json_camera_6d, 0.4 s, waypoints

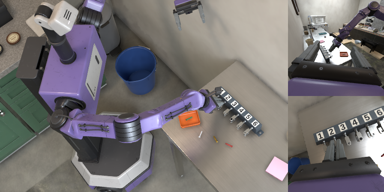R 329 29 1792, 67 7 74, 44 77 -47, 8. L 201 -311 1737, 17 89 -41, -94 27 21, 94. Camera 2558, -14 -46 -88
{"right": {"position": [0.329, 0.029, 1.792], "rotation": [0.603, -0.637, -0.480, 0.439, 0.767, -0.468], "gripper": 0.008}, "left": {"position": [0.201, -0.311, 1.737], "rotation": [-0.301, -0.354, -0.885, -0.939, 0.271, 0.210], "gripper": 0.094}}

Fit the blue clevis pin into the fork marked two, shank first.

{"right": {"position": [0.331, 0.036, 1.806], "rotation": [0.602, -0.641, -0.476, 0.446, 0.765, -0.465], "gripper": 0.005}, "left": {"position": [0.201, -0.311, 1.736], "rotation": [-0.301, -0.354, -0.885, -0.939, 0.271, 0.211], "gripper": 0.094}}
